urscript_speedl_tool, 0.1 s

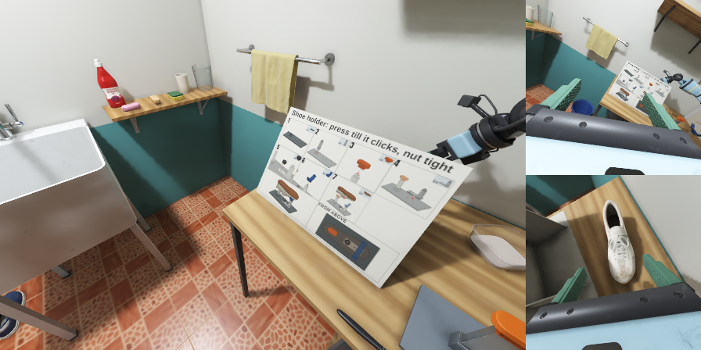R 430 290 416, -28 82 50, 88 1 48, 100. L -360 172 156, 58 7 81, 79 -26 -55, 110. Base. Camera 465, 0 64 77, 100 0 0

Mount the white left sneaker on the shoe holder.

speedl(in_tool([0.013, 0.021, 0.161, -0.03, 0.00, 0.04]), a=5) # right
rq_move(27) # right
speedl(in_tool([0.000, 0.000, 0.000, 0.00, 0.00, 0.00]), a=5) # left
rq_move(0) # left
set_base([0.000, 0.000, 0.00])
